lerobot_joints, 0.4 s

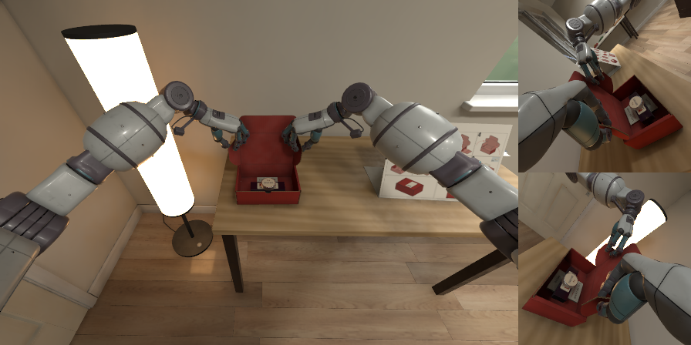R joints 85 42 -52 88 93 -64 -54, 822 -142 975, 25 13 -96, 12 98 17, 14, tips 22 38 152, 30 61 152, 6 84 153. L joints 85 36 -50 86 90 -66 -54, 827 92 975, 25 -15 -96, -7 98 -17, 8, tips 21 -40 152, 29 -59 152, 6 -78 153. Torso joints 449. Base. Head 0 43. Camera 214 0 1410, 73 0 -68, 0 -100 0
{"right_j1.pos": 85.4, "right_j2.pos": 42.1, "right_j3.pos": -51.9, "right_j4.pos": 88.3, "right_j5.pos": 93.0, "right_j6.pos": -63.6, "right_j7.pos": -53.8, "right_grip.pos": 12, "right_thumb_x.pos": 21.5, "right_thumb_y.pos": 37.7, "right_thumb_z.pos": 151.9, "right_index_x.pos": 29.8, "right_index_y.pos": 61.0, "right_index_z.pos": 151.8, "right_middle_x.pos": 5.9, "right_middle_y.pos": 84.2, "right_middle_z.pos": 153.4, "left_j1.pos": 85.0, "left_j2.pos": 36.4, "left_j3.pos": -50.0, "left_j4.pos": 86.3, "left_j5.pos": 90.3, "left_j6.pos": -66.2, "left_j7.pos": -54.1, "left_grip.pos": 7, "left_thumb_x.pos": 21.2, "left_thumb_y.pos": -40.2, "left_thumb_z.pos": 151.5, "left_index_x.pos": 29.4, "left_index_y.pos": -59.2, "left_index_z.pos": 152.0, "left_middle_x.pos": 6.4, "left_middle_y.pos": -77.7, "left_middle_z.pos": 152.5, "t1.pos": 448.8, "forward.pos": 0.0, "left.pos": 0.0, "turn_left.pos": 0.0, "pan.pos": 0.0, "tilt.pos": 43.0}

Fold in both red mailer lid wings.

{"right_j1.pos": 85.3, "right_j2.pos": 42.0, "right_j3.pos": -53.2, "right_j4.pos": 90.2, "right_j5.pos": 89.8, "right_j6.pos": -59.6, "right_j7.pos": -46.7, "right_grip.pos": 0, "right_thumb_x.pos": 22.6, "right_thumb_y.pos": 45.9, "right_thumb_z.pos": 150.3, "right_index_x.pos": 29.8, "right_index_y.pos": 56.7, "right_index_z.pos": 151.2, "right_middle_x.pos": 5.9, "right_middle_y.pos": 80.5, "right_middle_z.pos": 153.6, "left_j1.pos": 84.3, "left_j2.pos": 36.0, "left_j3.pos": -50.2, "left_j4.pos": 88.1, "left_j5.pos": 87.0, "left_j6.pos": -63.0, "left_j7.pos": -47.5, "left_grip.pos": 0, "left_thumb_x.pos": 21.5, "left_thumb_y.pos": -49.6, "left_thumb_z.pos": 150.3, "left_index_x.pos": 29.5, "left_index_y.pos": -53.4, "left_index_z.pos": 151.0, "left_middle_x.pos": 6.4, "left_middle_y.pos": -75.8, "left_middle_z.pos": 153.1, "t1.pos": 448.7, "forward.pos": 0.0, "left.pos": 0.0, "turn_left.pos": 0.0, "pan.pos": 0.0, "tilt.pos": 43.1}
